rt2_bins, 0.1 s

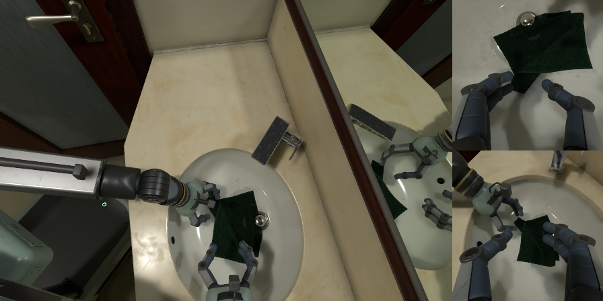R 349 -600 847, 67 42 -62, 53 -85 0, 50, tips 0 -34 146, 12 33 147, -12 33 147. L 423 -499 719, 21 -43 -88, -96 -26 -10, 47, tips 0 32 145, 12 -32 147, -12 -32 147. Camera 346 -554 1451, 32 14 -94, 54 -84 6

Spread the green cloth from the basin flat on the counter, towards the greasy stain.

0 128 128 128 128 128 128 154 128 128 128 128 128 128 128 128 128 128 128 128 128 128 128 162 128 128 128 128 128 128 128 128 128
